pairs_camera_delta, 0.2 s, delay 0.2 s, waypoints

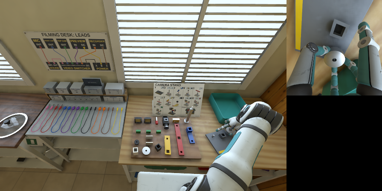R 678 275 984, 1 70 71, 33 -67 66, 47, tips 0 -31 146, 94 -31 144, 19 26 146, -18 26 145, -89 -29 145. Base. Camera 1722, 0 -70 -71

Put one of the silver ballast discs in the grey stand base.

position x=+0 y=+9 z=+10 rotation rx=+0.0 ry=-0.8 rz=-0.2 grip=-14 thumb thumb_x=+0 thumb_y=+13 thumb_z=-5 index index_x=+0 index_y=+0 index_z=+0 middle middle_x=-7 middle_y=-10 middle_z=-5 ring ring_x=+7 ring_y=-9 ring_z=-5 little little_x=+0 little_y=+0 little_z=+0 | base forward=+1 left=+0 turn_left=+0.0
